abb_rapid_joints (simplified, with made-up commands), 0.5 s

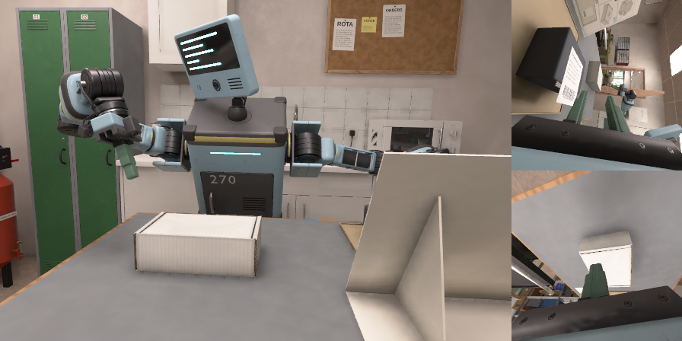R joints 142 42 -91 87 110 -79 -41, 598 -176 182, 21 37 -90, -98 7 -20, 0. L joints 150 117 -108 109 -27 64 6, 386 465 146, 59 -79 -19, -5 -27 96, 34. Torso joints 329. Base. Camera 1279 123 300, -99 -5 -15, -5 100 2
T_ROB_R: MoveAbsJ [142.2,41.6,-90.7,86.8,110.3,-78.6,-41.1], v10, fine, tool0;
T_ROB_R: g_MoveTo 0.0;
T_ROB_L: MoveAbsJ [149.8,117.3,-107.6,108.9,-27.3,64.1,5.9], v10, fine, tool0;
T_ROB_L: g_MoveTo 34.0;
Set_torso [328.8];
Set_base [0.0,0.0,0.0];

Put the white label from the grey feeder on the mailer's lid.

T_ROB_R: MoveAbsJ [142.3,41.6,-90.7,86.9,110.3,-78.6,-41.1], v10, fine, tool0;
T_ROB_R: g_MoveTo 0.2;
T_ROB_L: MoveAbsJ [148.1,115.7,-117.7,94.2,-18.3,79.7,-2.4], v200, fine, tool0;
Set_base [0.0,-0.1,0.0];
